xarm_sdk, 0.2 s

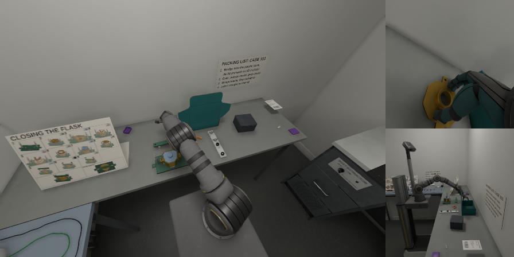R 664 60 17, 0 0 -100, 85 -52 0, 55, tips 13 5 105, 18 73 105, 4 74 105. Base. Camera 15 134 705, 63 -21 -74, -32 -95 0
arm.set_servo_cartesian([663.7, 59.5, 17.2, 179.9, 0.0, 58.6])
arm.set_gripper_position(585)
arm.move_thumb(12.8, 5.4, 104.6)
arm.move_index(17.6, 73.2, 105.3)
arm.move_middle(3.6, 73.8, 105.0)
base.move(0.0, 0.0, 0.0)

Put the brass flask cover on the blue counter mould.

arm.set_servo_cartesian([663.4, 59.0, 16.3, 179.9, -0.1, 58.5])
arm.set_gripper_position(575)
arm.move_thumb(12.8, 6.8, 104.6)
arm.move_index(17.6, 71.8, 105.3)
arm.move_middle(3.6, 72.4, 105.1)
base.move(0.1, 0.1, 0.0)
